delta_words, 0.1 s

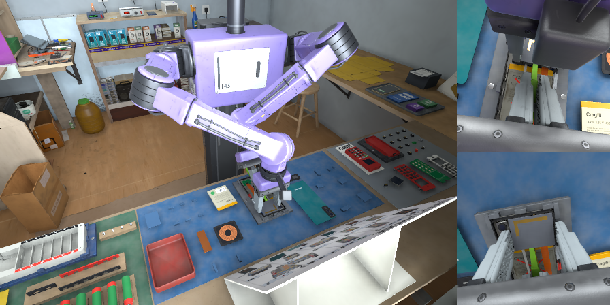R 116 586 488, 0 100 0, -91 0 -41, 55. L 100 570 539, 26 76 -60, -92 0 -40, 10. Base. Camera 618, 0 62 78, 100 0 0

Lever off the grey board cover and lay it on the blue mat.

R right 0 close 8 L right 0 close 10 B500500500
